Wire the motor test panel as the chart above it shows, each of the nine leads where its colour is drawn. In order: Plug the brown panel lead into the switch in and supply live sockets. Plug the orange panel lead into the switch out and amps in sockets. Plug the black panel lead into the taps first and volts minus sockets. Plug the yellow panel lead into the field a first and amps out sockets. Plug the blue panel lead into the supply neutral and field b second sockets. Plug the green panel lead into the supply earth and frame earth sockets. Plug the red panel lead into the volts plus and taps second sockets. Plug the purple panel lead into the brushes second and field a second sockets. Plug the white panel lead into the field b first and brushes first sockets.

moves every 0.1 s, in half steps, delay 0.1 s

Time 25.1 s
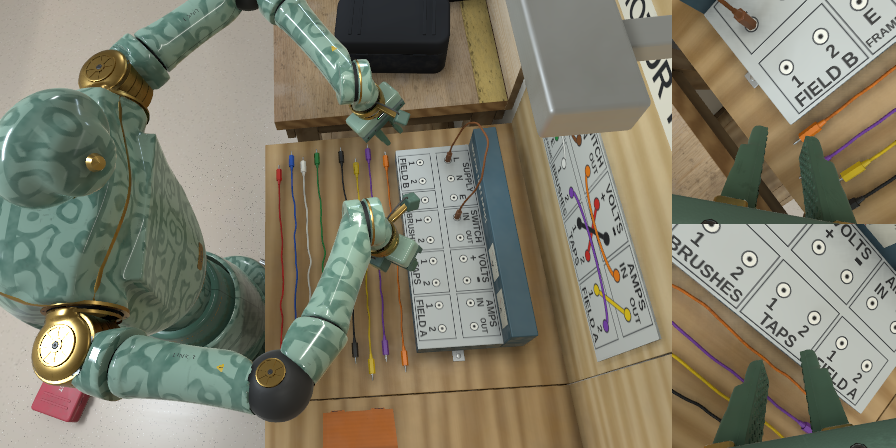C567 R512745326534594493580468450026e463677266 L509746403532594509423532444026e444680450

R475514442469480512500 L473514491530518514500
R475514442469480514500 L473514491530518516500
R475514442469482512500 L475514491530518516500
R475512442469482512500 L475512491530520514500
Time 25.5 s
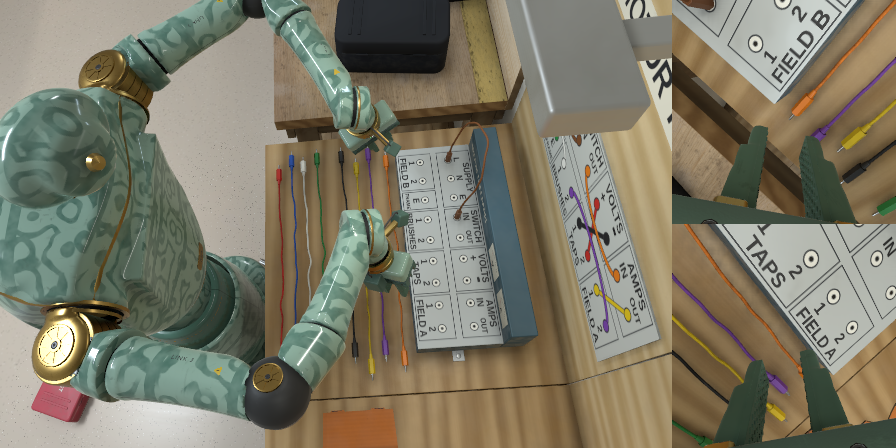C567 R507748313527593476590467471026e462675264 L503749401524593526413533464026e450678442

R475512442469480512494 L475512491530520514494
R476512444469480512500 L475512491530518514500
R478514445469482512500 L477514492530518514500
R488518455471484513500 L487518493528518514500
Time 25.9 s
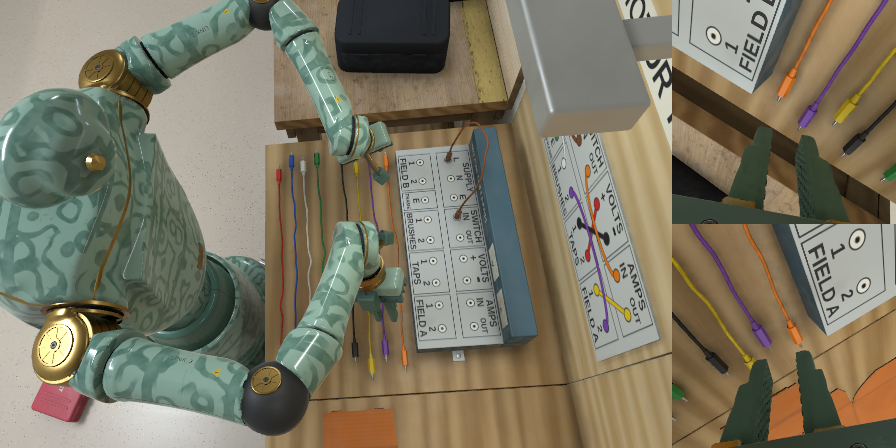C567 R502751300523588458595471492020e462675263 L498752399520588544406529485020e454677432

R499524465473484511500 L499526496526516513500
R514536478476486508500 L514536501522514510500
R526544491480488506500 L524544503518514510500
R529544497482488507500 L528544503517512509500
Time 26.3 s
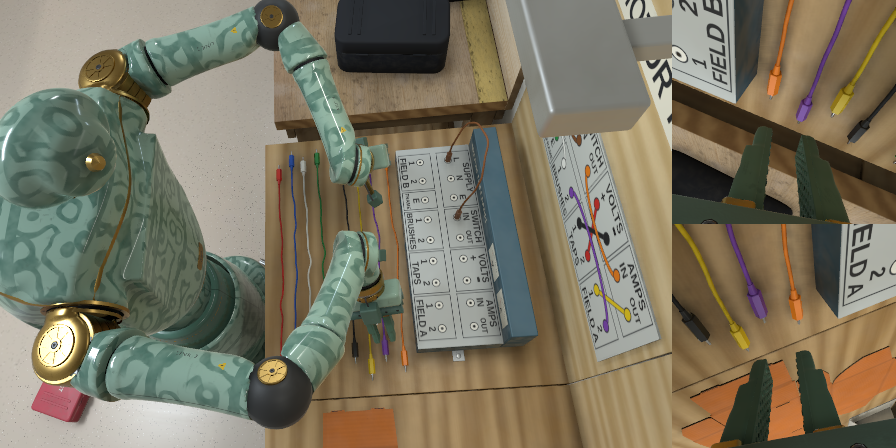C567 R503758294522580444597478508020e464681268 L499759399518580557402521501020e458683422

R529538499485490505500 L526538503515510507500
R520526500489492504500 L518524501510506502500
R510514500 L508512500504504501500
R504506501498498500500 L502504500
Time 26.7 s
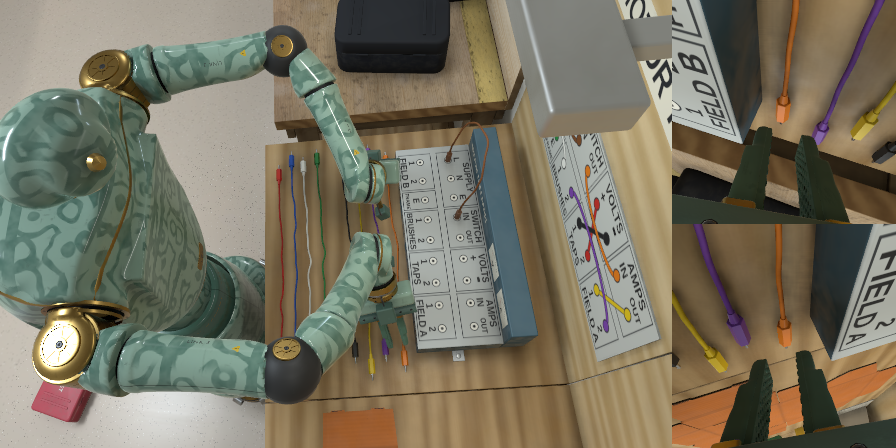C567 R509765293522575438597484516020e465688274 L504766399518575564402516509020e459689417

hold
hold
R498498500
R498498498 L500500500
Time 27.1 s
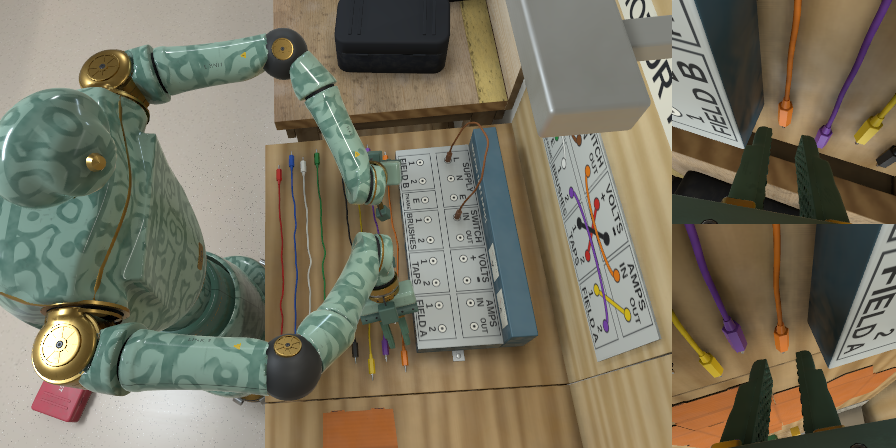C567 R509765293523575438597484517020e465688274 L504767400518575563402516510020e459690417

R501506494 L501506504
R504514489 L504514511
R508522481 L508522520
R508526477 L510526524
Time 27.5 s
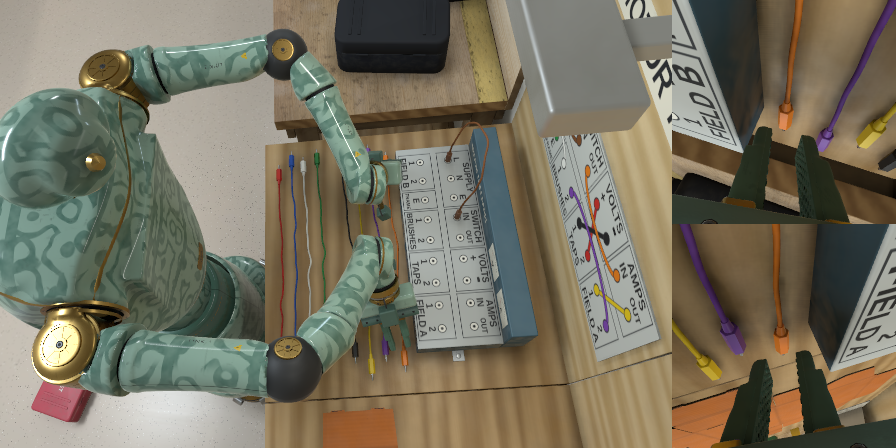C567 R510768292523575438597484517020e465690273 L505769401518575563402516510020e459692418

R508522481 L506524522
R503518486 L501518515
R496512491 L496512509
R491508494 L491508504
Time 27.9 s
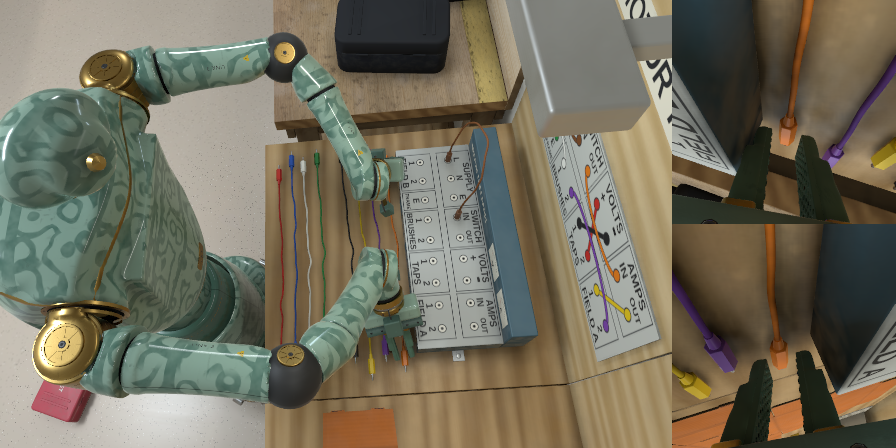C567 R511773288523575438597484517020e464693271 L506774405518575563402516510020e458695419

R486504497 L485504501
R486500499 L484502501
L488500500
R500500500
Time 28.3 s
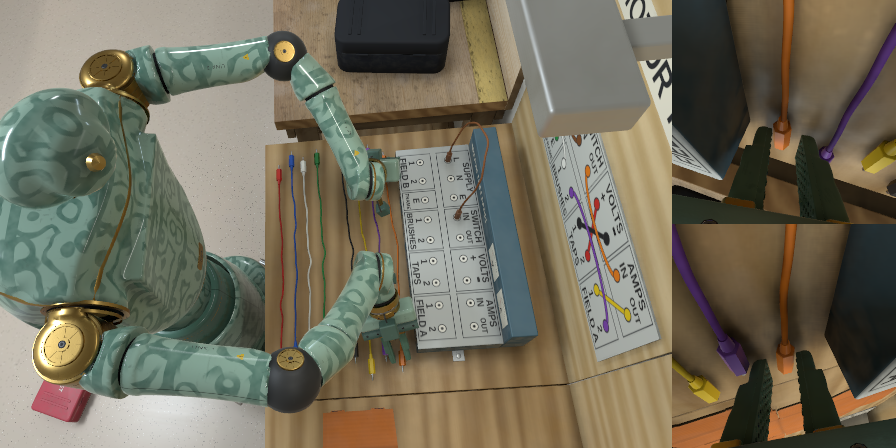C567 R509773287523575438597484517020e464693270 L504775406519575563402516510020e458695421

L500500500
R502498500 L502500500
hold
L500498500
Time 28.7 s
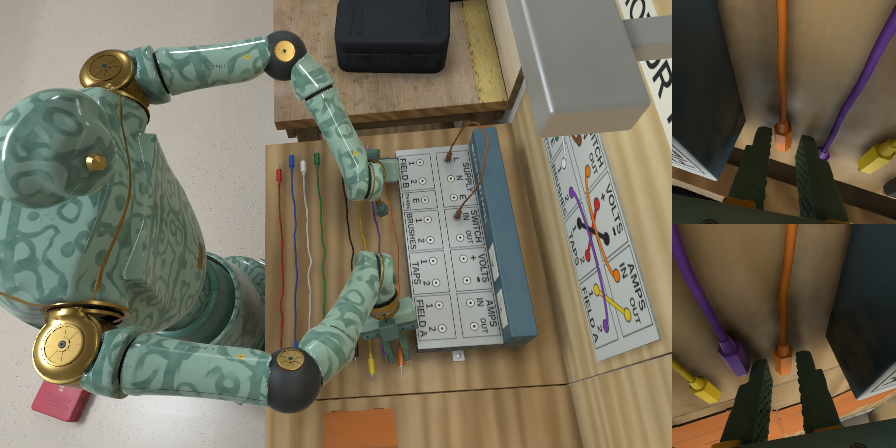C567 R509773287523575438597484517020e464693270 L504775406518575563402516510020e458695421

hold
hold
R500500500501500506500 L500498500500498502500
R502502502500500512500 L502500500501496504500
R502504502499500518500 L502502500502490513500
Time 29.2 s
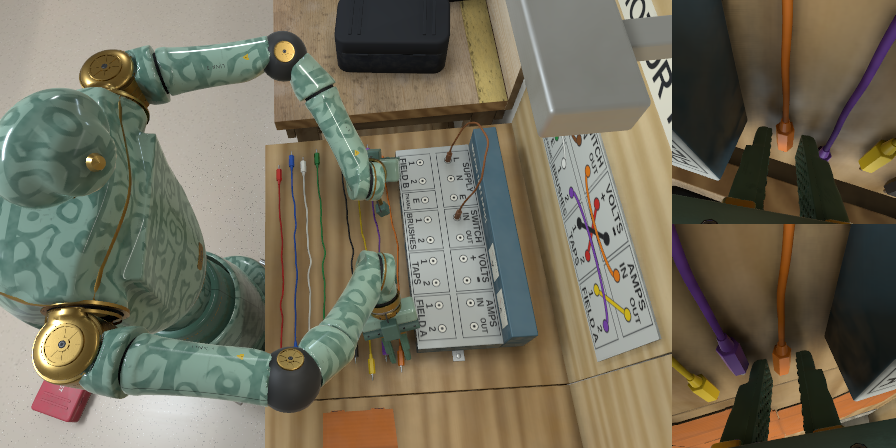C567 R510774287519576438598489517020e464694271 L504775406516575564401514508020e458695420

R500504502498500522500 L500504498500486522500
R500502502497500516500 L499504496498486520500
L498502498498490512500
L498500500499496506500
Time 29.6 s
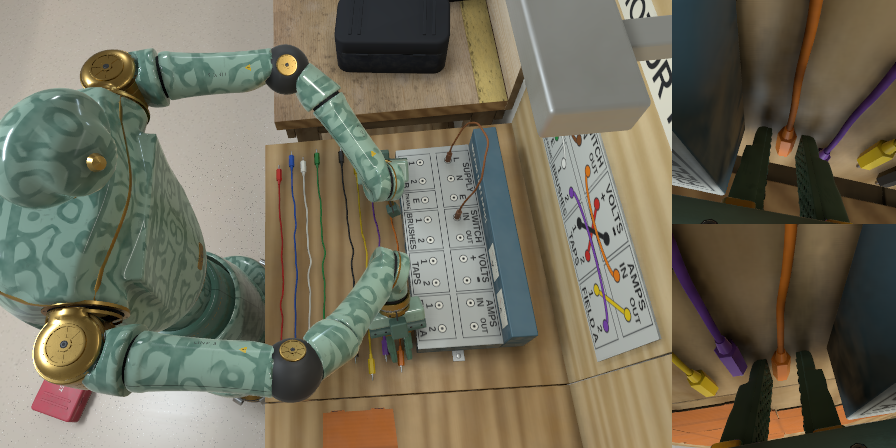C567 R510774288511576436599500517020e464696274 L504776405500577564400501499020e459698414

hold
hold
R500498500500500500480 L498498500500500500480
hold
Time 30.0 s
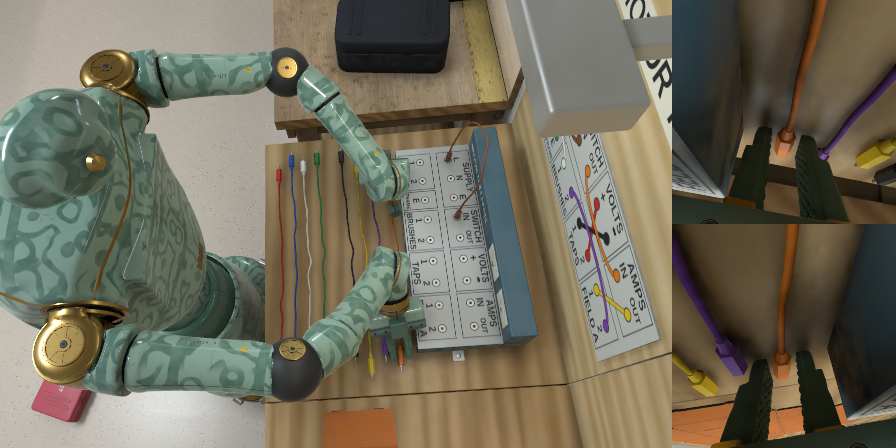C567 R510774288511576436599500517020e464696274 L504776405499577564400500498018e459699414

hold
hold
R498500500
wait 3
R495488503504502499500 L498488498496498497500
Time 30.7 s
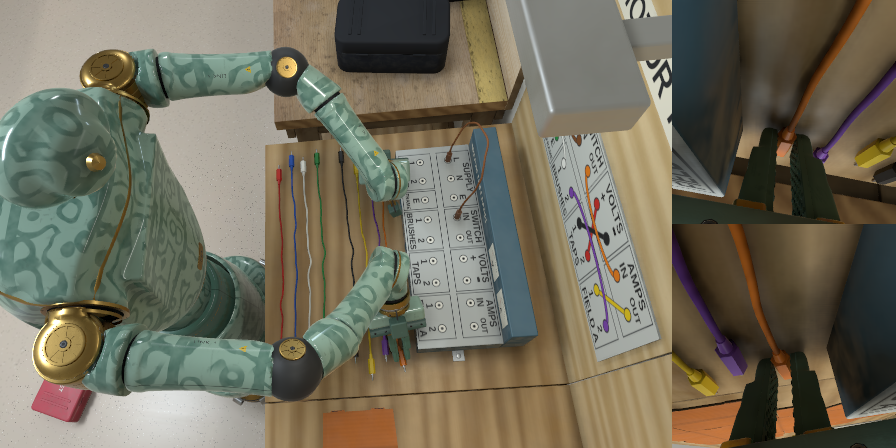C567 R510774288511576436599500517012e464696275 L504776405499577564400500498012e459698414

R493476507511506496500 L495474493493494493500
R487456514518512491500 L490454486488490489500
R482442517522516490500 L487440481482486486500
R488438518525518488500e493444462 L488434475477482483500
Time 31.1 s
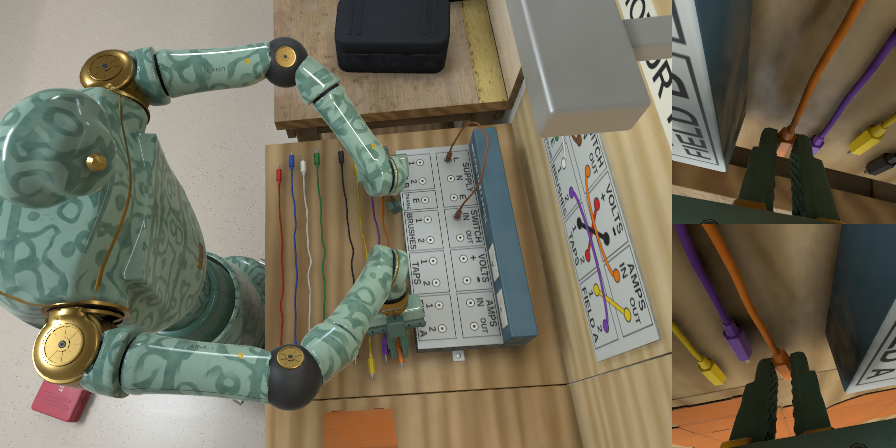C567 R508768290511582444599494510012e464688268 L503769403501581558400506493012e459690420

R495442517527520487500 L495438471475480481500
R503450515527520485500 L506446467475480481500
R510458510529520485500 L515452464475480481500
R517462507529520487500 L519456463473480481500
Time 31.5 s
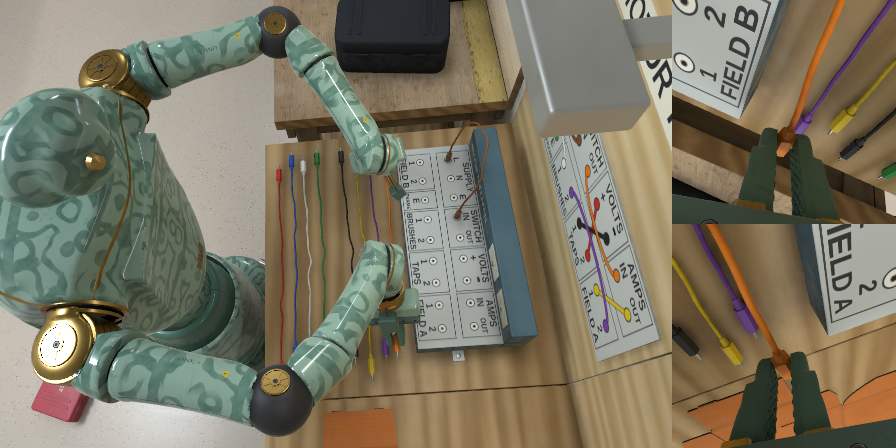C567 R507756294514590460598482494012e462680259 L503756396506590543404518476012e457682426

R519462508529518485500 L519458463473480481500
R517462509527518485500 L521458465474480479500
R517460509527520485500 L521456463474480479500
R519460508529520485500 L522458461473482481500
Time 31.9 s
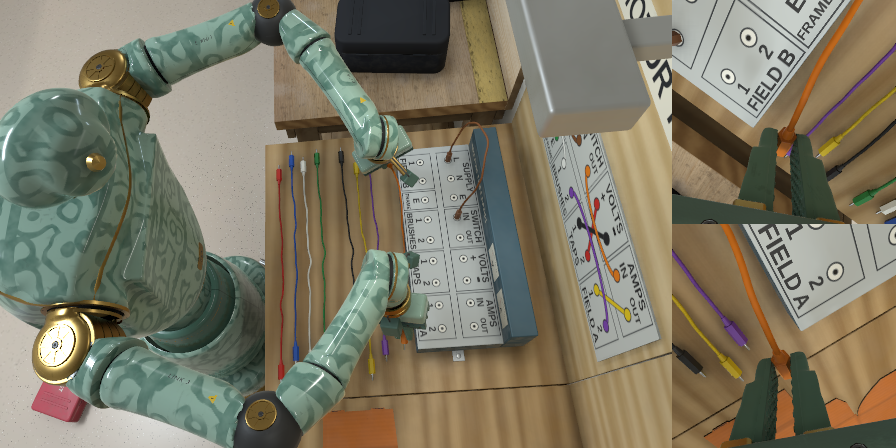C567 R511748295519596478594475475012e458677251 L508747388515595526413525457012e455677429

R519462508529518485500 L522464461475482481500
R519464508529520485500 L522474459476480479500e497490504
R518468510529520485500 L524484458474480479500e500496500
R522478512529520485500 L525494454474482479500
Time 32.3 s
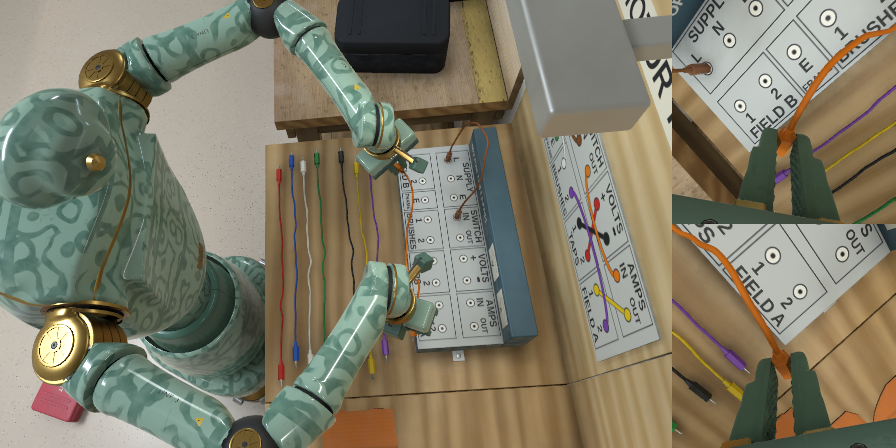C567 R516740297528596496585473455012e455676244 L513741380527596511425528440012e455676430

R526490513529520485500 L524502452474482479500
R528500514527518485500 L524506452474480479500
R530504516529518485500 L526506452473480481500
R529508518529520485500 L525506454473482481500
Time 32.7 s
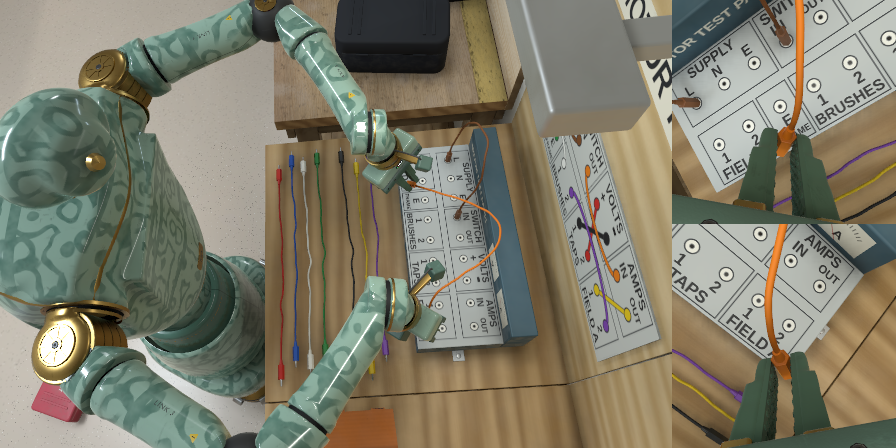C567 R522738300539591511575476438012e453680240 L519741369541591498440525424012e456679428

R531508516530520483500 L523506454474482479500
R530508516530520483500 L524504452474480479500
R530506516527518485500 L525506454474480479500
R531512516525518487500 L530510461476482479500
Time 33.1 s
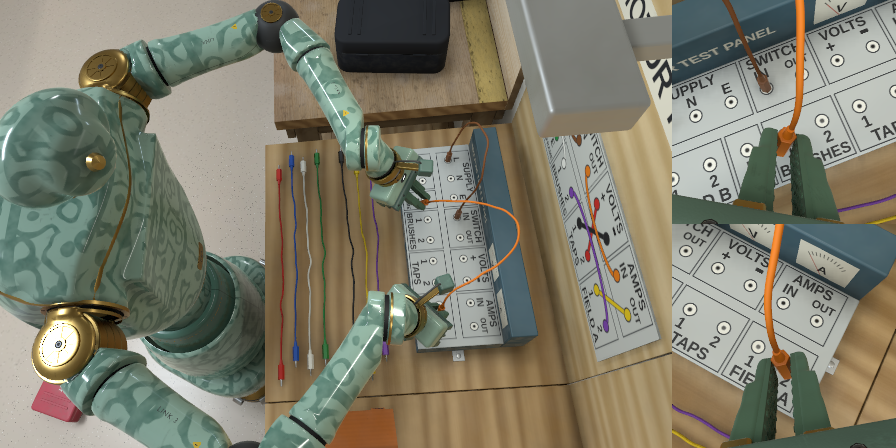C567 R529740304552582524561484423012e452686238 L525743359556582488455517412012e457685425

R535518517525516487500 L533516468477484481500
R541524520523514488500 L541524477481486484500
R543532521518512489500e513532525 L546532484484488487500
R543534521516512491500 L547536489486488487500
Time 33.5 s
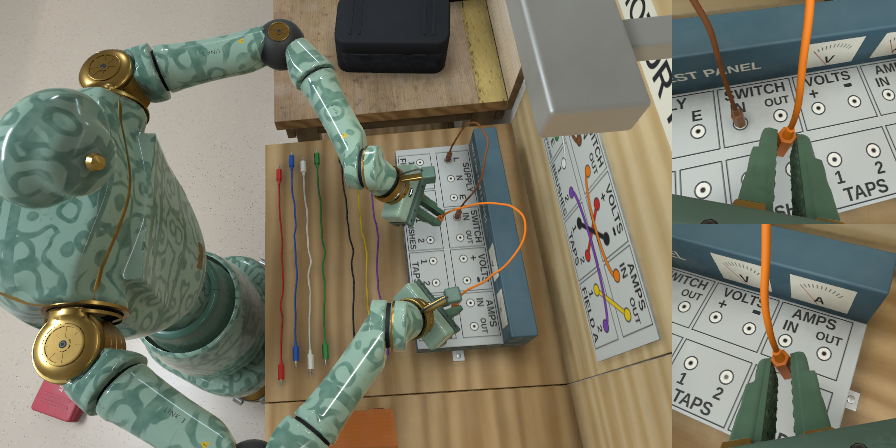C567 R537745308562572531551493414012e454694241 L533747352567572483468508406012e458693420

R541532520516510491500 L545532490486490487500
R532524514512508492500 L536524495490492490500
R523516508507506495500 L525518499493494493500
R511508504 L513510498
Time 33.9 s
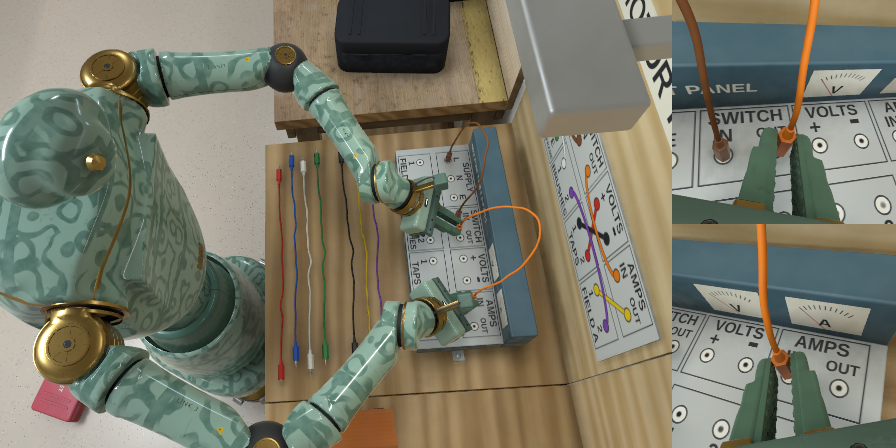C567 R545752311568565533545499411012e456700247 L542753350574565482475501403012e458700415

R502502502
L498498502500500500500
L498498502
hold
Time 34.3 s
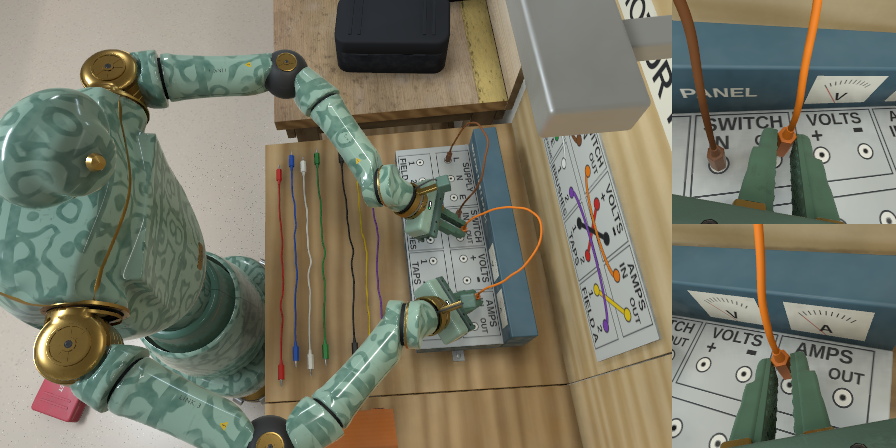C567 R546752312568565533544500410012e456700247 L543754350575564481476500403012e458701415

hold
hold
R498502500 L500500500
R498504502502500498500 L500504502
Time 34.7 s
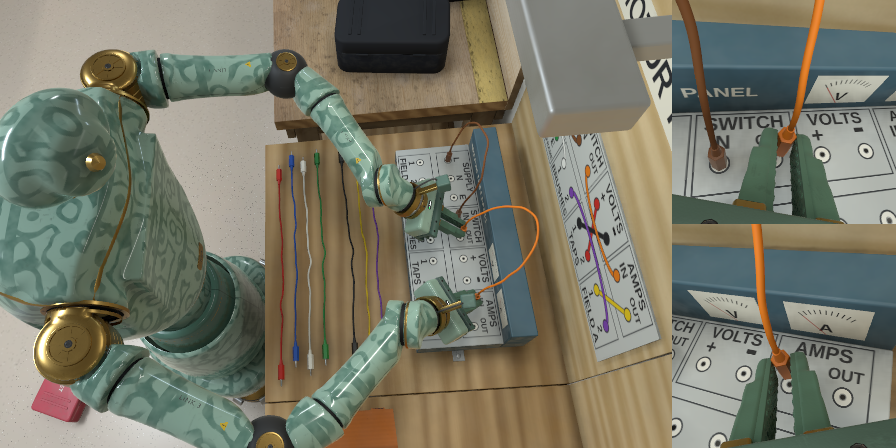C567 R546752312568565533544500410012e456701247 L543754350575564481476500403012e458701415

R498508502 L500508502
R498512502 L500510502
R498514502 L500512500e501500496
R498516502 L498514500
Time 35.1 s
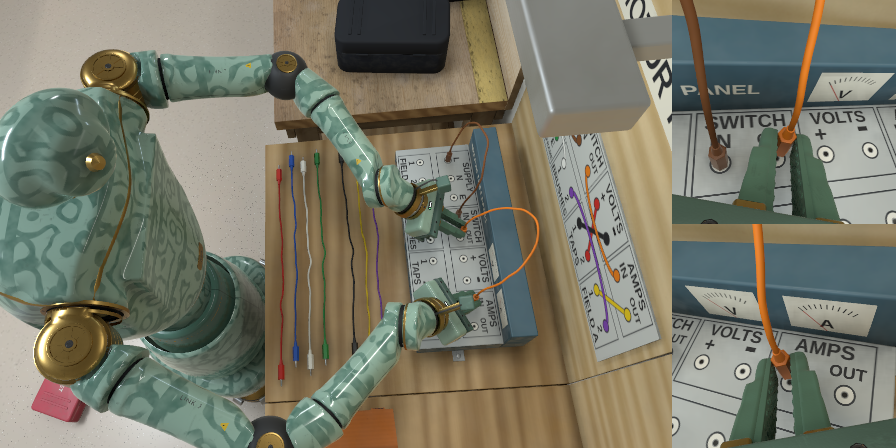C567 R546755312569564534544500410012e455703247 L544757350575564482476500403012e458702414

R498518500500500502500 L498516500500500502500
R498520500 L498522500
R498528500 L500526500
R500532498 L500532500
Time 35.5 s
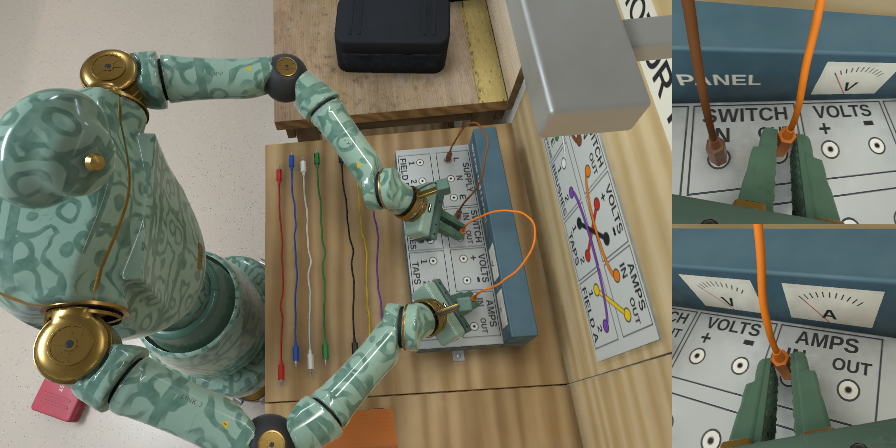C567 R546758312569564534544501410012e455705248 L544760350574564481476500403012e458704413

R500530498499502504500 L500530500501500504500
R500532498 L500532500
R500526498497500506500 L500526500
hold
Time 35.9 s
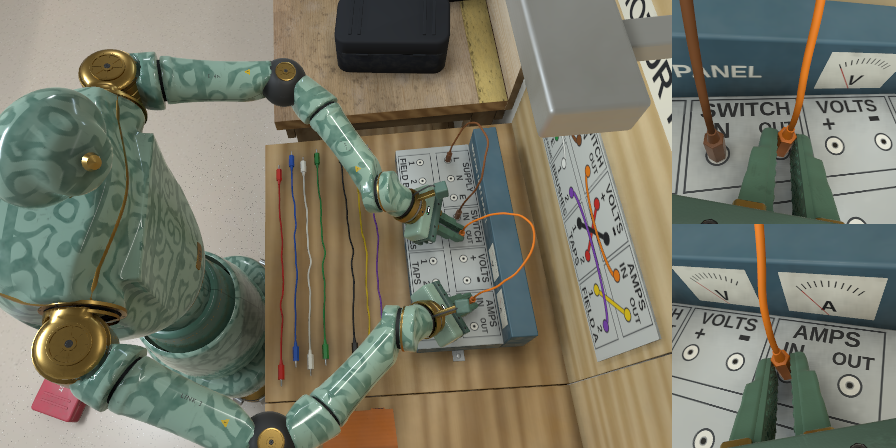C567 R546760312570563534544501410012e455706249 L543762350575563481476500403012e458705412

hold
hold
R500512498 L500512500
R500502498 L500502500
R500500498 L500500500
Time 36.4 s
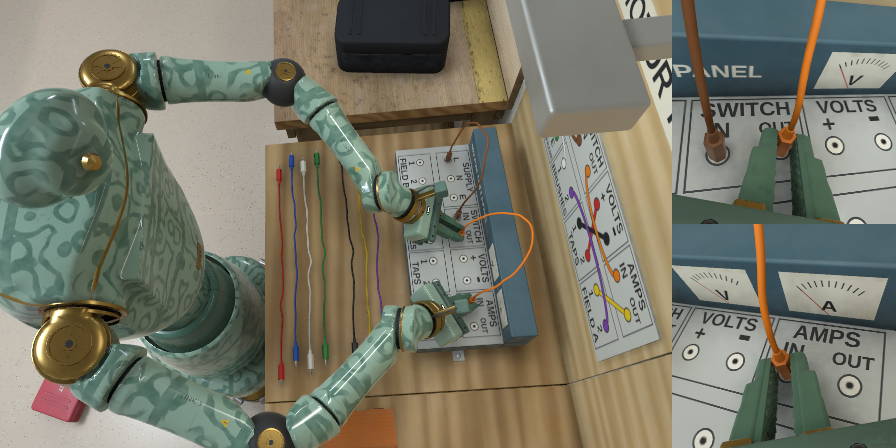C567 R546760312569564534544501410012e455706248 L543762350574564481476500403012e458705413

R500500498500500502514 L500500500500500502514
hold
hold
hold
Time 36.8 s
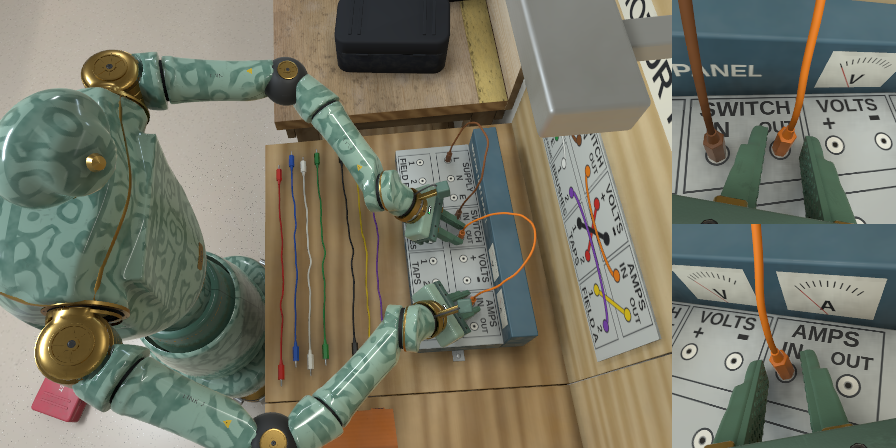C567 R546760312568565534544501410026e455705248 L544762350574565481476499403026e458705413

R496498499 L498496500
R491492496498500502500 L489492502502500502500
R481484492496498501500e495480483 L479482504
R467468483493496503500 L462468509506504503500
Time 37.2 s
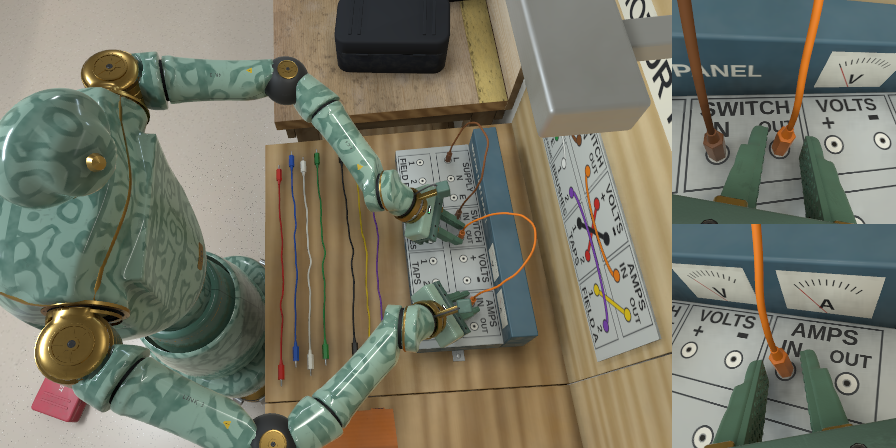C567 R545759311567566533544501410026e455703246 L542761351573566482476500403026e458703415

R452454476491494506500 L446456514511508508500e500456543
R437446469484490511500 L433446518516510513500e500440543
R429440466477486514500 L425442520521514516500e496434540
R429446468472482517500 L422448524524518521500e494434533
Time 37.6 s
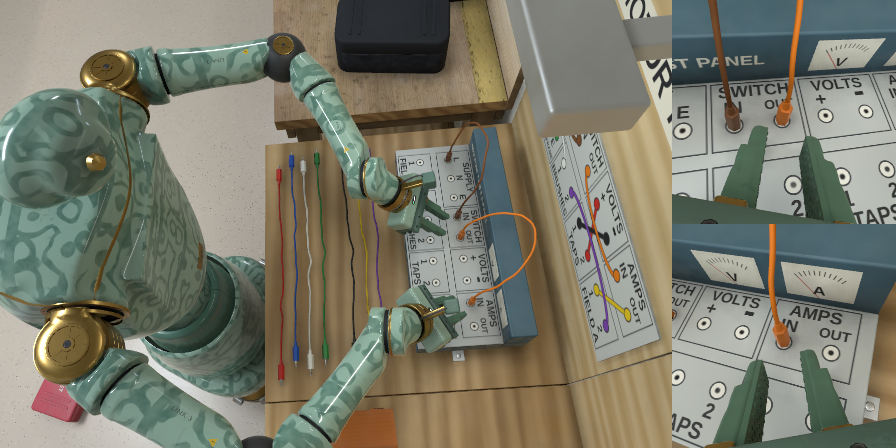C567 R533749306562573530549494413026e450692236 L530750354567572483470507405026e457692425

R432458473470482519500 L427460529526518523500e493438527
R444478483470482519500 L441480533526518523500
R455496491470482519500 L452498538528520524500
R460510496470482519500 L459510543528520522500
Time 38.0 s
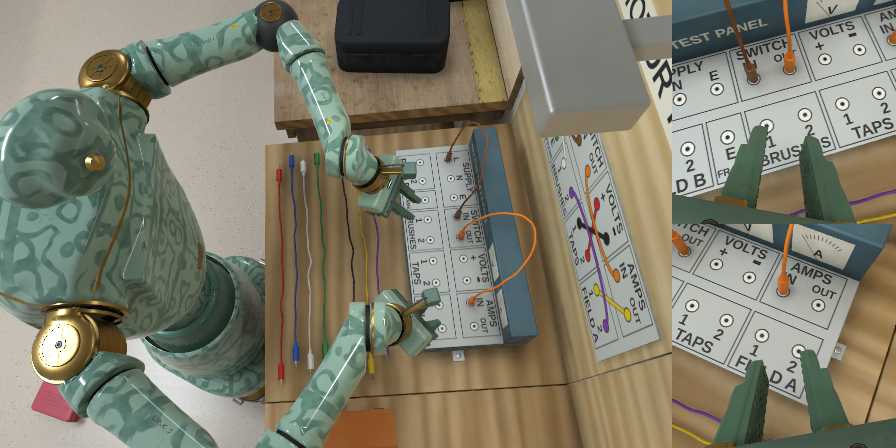C567 R520742301548585520561483423026e449683234 L516743360553584490455518413026e456681430

R462514499470482519500 L461514543528518522500
R462514499470482519500 L461514543526518523500
R464512499470482519500 L461516543526518523500
R464514499470482519500 L463516546528518522500
